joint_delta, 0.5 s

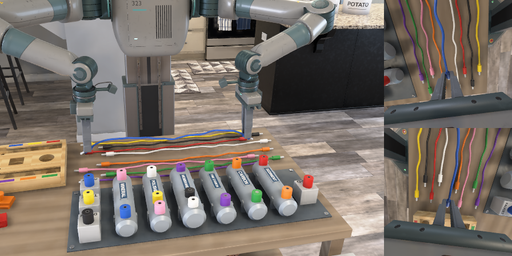R joints 93 49 -117 122 -102 72 -15, 486 -263 65, -1 -5 -100, 100 1 -1, 13. L joints 90 52 -113 123 -103 75 -17, 485 280 65, -1 6 -100, -100 -1 1, 13. Torso joints 796. Base. Camera 1650 -176 692, -88 19 -44, 21 98 2

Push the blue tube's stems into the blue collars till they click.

R418682637360904285023487 L424594633378842224161487 B500500500
